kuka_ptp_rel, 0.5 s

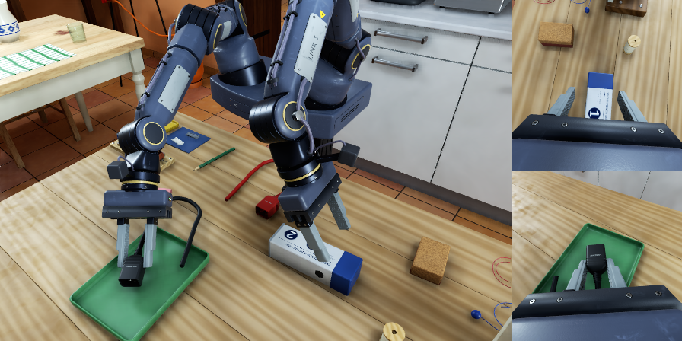R joints -34 89 -35 35 51 24 139, 751 180 45, 60 46 -65, 61 -79 0, 33. L joints -5 45 -29 80 -37 52 102, 535 443 84, -3 50 -87, 100 7 0, 74. Torso joints 466. Camera 937 605 547, -62 -50 -60, -61 79 -2

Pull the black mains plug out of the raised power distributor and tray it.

R: PTP_REL {A1 1.24, A2 1.80, A3 1.48, A4 -0.90, A5 0.53, A6 -1.58, A7 -1.75}
R: GRIP(46.2)
L: PTP_REL {A1 -6.64, A2 -7.25, A3 -1.40, A4 6.34, A5 -1.31, A6 3.89, A7 1.90}
